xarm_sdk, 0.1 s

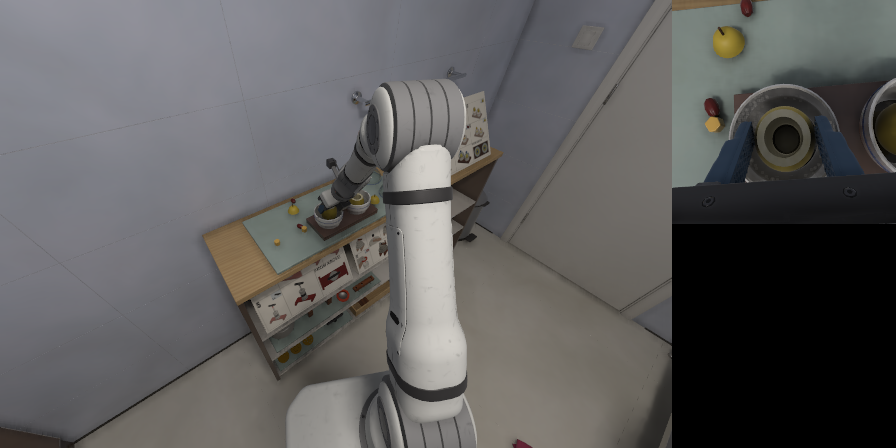R 672 54 897, 48 25 -84, 45 -89 -1, 51. Camera 5 137 1472, 71 -11 -70, -16 -99 0
arm.set_servo_cartesian([672.2, 54.1, 896.7, -179.4, -33.0, 26.6])
arm.set_gripper_position(397)

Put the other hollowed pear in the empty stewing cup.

arm.set_servo_cartesian([672.3, 54.5, 894.2, -179.4, -33.0, 26.6])
arm.set_gripper_position(379)
